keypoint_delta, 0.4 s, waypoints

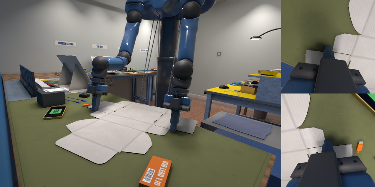R -215 257 709, -9 98 -17, -89 0 46, 0. L 136 257 529, -11 97 -22, -89 0 45, 0. Base. Camera 272, 1 23 97, 100 -4 0

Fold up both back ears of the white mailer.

R513502520511501500502501500 L526502547511503511512503514 B500500500
